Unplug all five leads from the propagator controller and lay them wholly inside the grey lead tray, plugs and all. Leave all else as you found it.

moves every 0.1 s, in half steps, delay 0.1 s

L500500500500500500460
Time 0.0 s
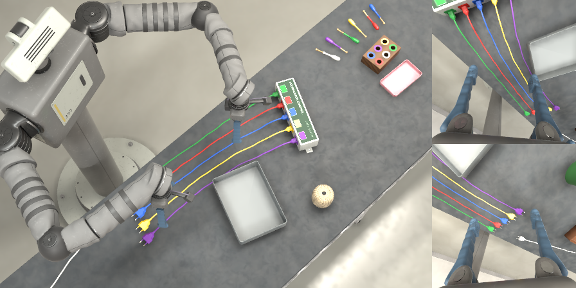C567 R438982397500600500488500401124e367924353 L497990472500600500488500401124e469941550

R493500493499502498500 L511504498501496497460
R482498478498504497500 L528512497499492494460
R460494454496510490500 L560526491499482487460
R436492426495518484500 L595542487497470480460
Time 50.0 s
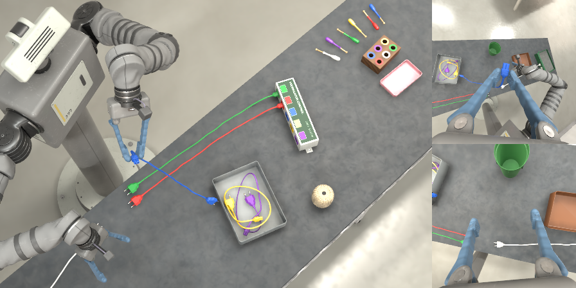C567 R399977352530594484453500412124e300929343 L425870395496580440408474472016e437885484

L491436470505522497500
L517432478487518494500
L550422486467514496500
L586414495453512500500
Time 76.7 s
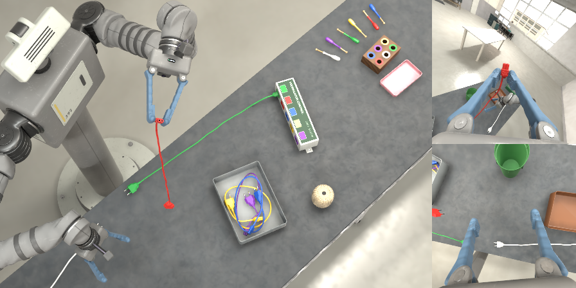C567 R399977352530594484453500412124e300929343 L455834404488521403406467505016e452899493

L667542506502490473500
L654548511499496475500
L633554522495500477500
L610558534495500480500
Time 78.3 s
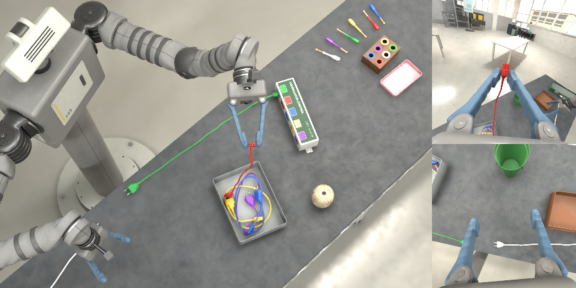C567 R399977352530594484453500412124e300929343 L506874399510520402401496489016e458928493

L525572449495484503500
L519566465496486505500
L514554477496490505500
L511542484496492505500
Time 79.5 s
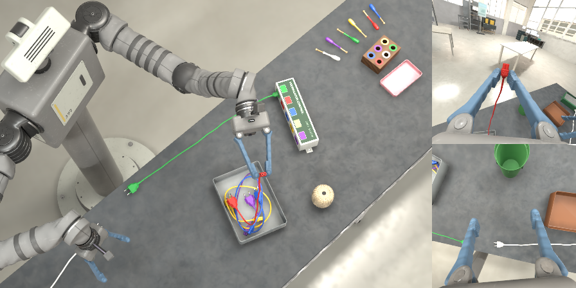C567 R399977352530594484453500412124e300929343 L511890389519516403403492479016e456940490

hold
hold
Le513496520
Le526490543
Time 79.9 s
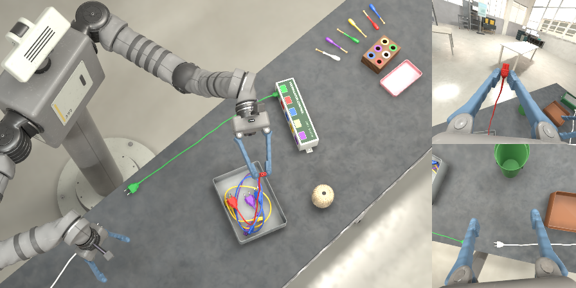C567 R399977352530594484453500412124e300929343 L511890389519516403403492479016e456940491

Le538480561
Le537474569
Le536466570
Le532462567
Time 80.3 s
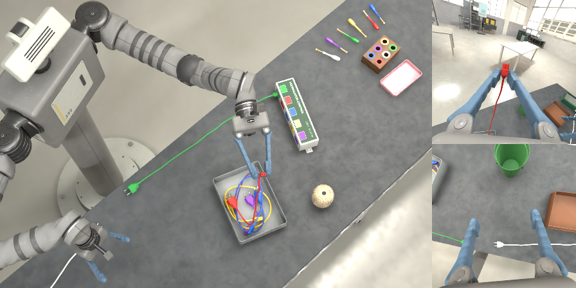C567 R399977352530594484453500412124e300929343 L511890389520516403403492479016e462937500

Le529456567
Le524452563
Le519448559
L501502502e514444554
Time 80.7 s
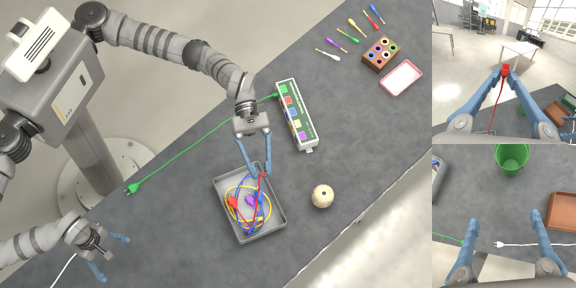C567 R399977352530594484453500412124e300929343 L511890389520516403403492479016e466929510

Le512442551
L503506505500498500500e508452544
L505512509500494500500e507472538
L508522516502488499500
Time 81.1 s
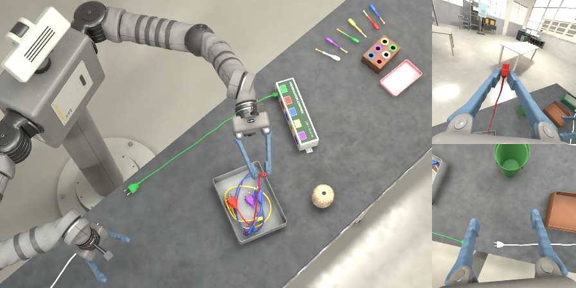C567 R399977352530594484453500412124e300929343 L511890389520516403403492478016e468922518

L510536524503482498500
L512552535504472495500
L516568546504464495500
L518582552507460493500
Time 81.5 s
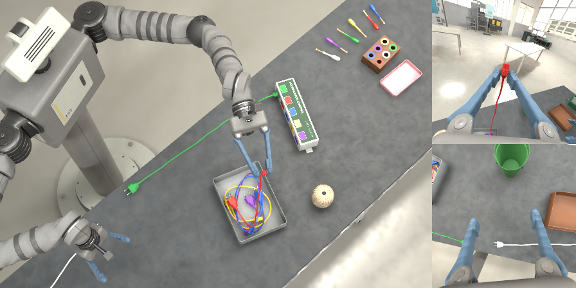C567 R399977352530594484453500412124e300929343 L513896393531517406406494468016e469923526

L520588556509456492500
L522596555512454488500
L525600553513452487500
L523602554518452487500
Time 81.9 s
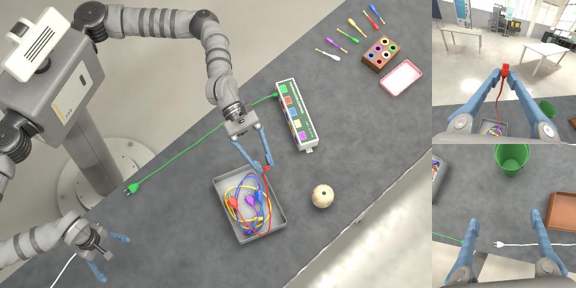C567 R399977352530594484453500412124e300929343 L516911401552520417415500447016e470930532

L520602556520452487500
L510604562524452493500
L497608572527454498500e498538492
L479610585526454505500e496536498
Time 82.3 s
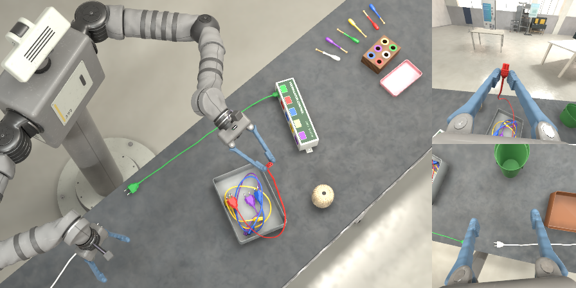C567 R399977352530594484453500412124e300929343 L519927410572524435432512428016e470938532

L460608599526456512500e496534505
L444612604524460520500e496538505
L430614601524464528500e495538503
L418622585525470534500e493538493
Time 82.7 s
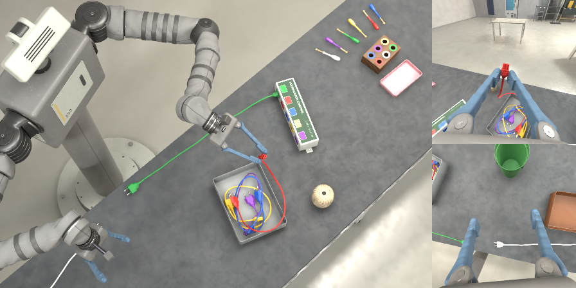C567 R399977352530594484453500412124e300929343 L513944425582536456448518416016e470944534

L409628565527476540500e492536479
L398634541530484545500e490532461
L393640516532490548500e489528448
L387642492531494551500
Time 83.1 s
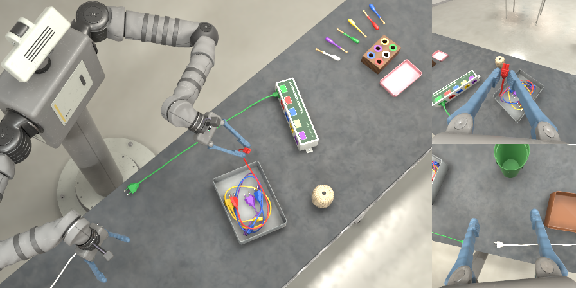C567 R399977352530594484453500412124e300929343 L498964435577557472455519413016e468949530

L386642471531496551500
L385638450527498552500
L388632435523498549500
L398622422516498546500
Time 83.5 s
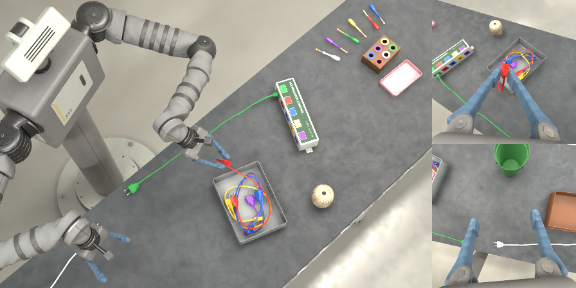C567 R399977352530594484453500412124e300929343 L481986431559579484451520415016e465953517

L413612410513498544500e451546401
L441598407506496541500
L474582408501494537500
L518564414497490530500
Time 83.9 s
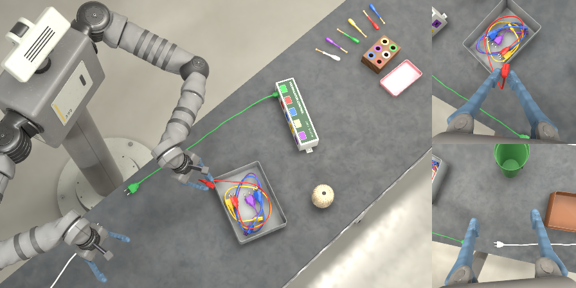C567 R399977352530594484453500412124e300929343 L468999417539592492449514415016e458959501

L558546422494488525500
L588536430491484524500
L610530438490482522500
L616532448488480519500
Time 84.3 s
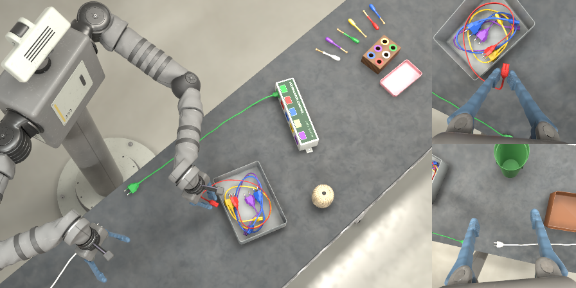C567 R399977352530594484453500412124e300929343 L476999405525597493454505411016e451959490

L616538455484480517500
L609544464476480510500
L604550471466480502500
L593550476462480495500
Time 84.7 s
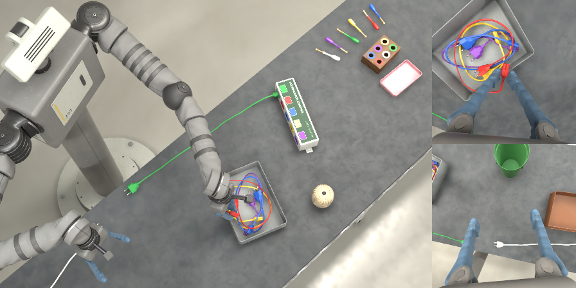C567 R399977352530594484453500412124e300929343 L493999397515598488464494407016e446953480

L581544483462482491500
L563534485469486491500
L546524491477490493500
L529512494485494495500
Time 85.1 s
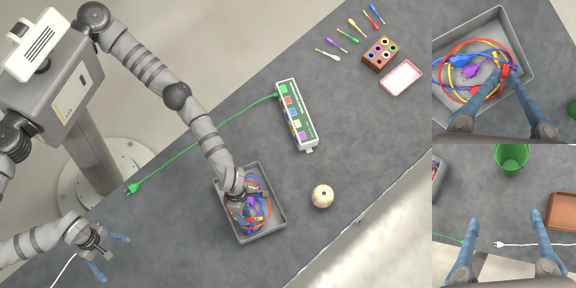C567 R399977352530594484453500412124e300929343 L505999395520594472473477406016e447958484

L517506497
hold
hold
hold
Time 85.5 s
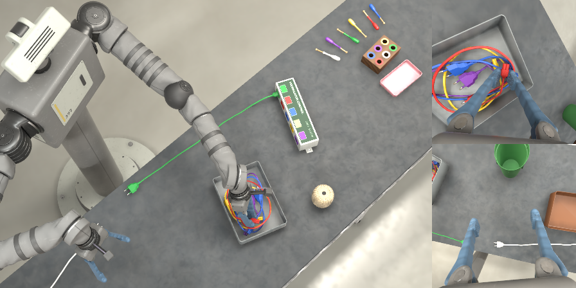C567 R399977352530594484453500412124e300929343 L507999394522592468475474407016e448959485

hold
hold
hold
L500500500500500500522
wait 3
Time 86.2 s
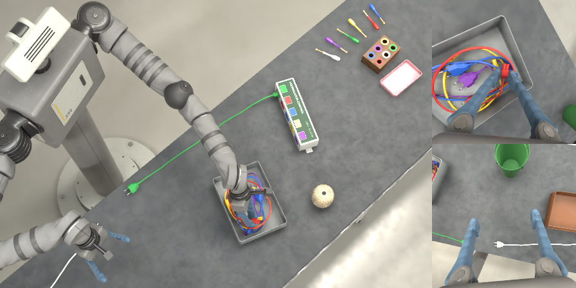C567 R399977352530594484453500412124e300929343 L508999394522592468474474407021e448959485

hold
hold
L501496502
L498480504
